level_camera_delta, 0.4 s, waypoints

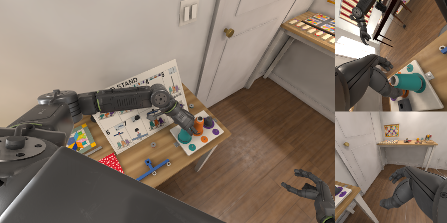R 398 530 95, -36 72 59, 85 0 52, 55, tips 13 6 104, 20 73 105, 5 73 105, -9 34 56, -18 33 50. L 74 575 305, 23 95 21, -74 3 67, 58, tips 12 -4 104, 20 -75 106, 5 -75 105, -9 -34 55, -18 -32 50. Base. Head 23 56. Camera 708, 0 83 56, 100 0 0

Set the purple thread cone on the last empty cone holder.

R500500500500500500501t500500500i500501500m500500500l500500500 L449379515499470455501t500501500i500500500m500499500r500500499l500500499
